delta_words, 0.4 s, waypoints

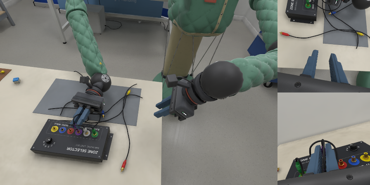R -189 471 257, -25 0 -97, -97 0 25, 9. L 90 408 281, -55 82 14, 25 0 97, 26. Camera 556, 4 75 65, 100 -5 0

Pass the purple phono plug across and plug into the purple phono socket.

R left 1 down 6 close 9 L right 1
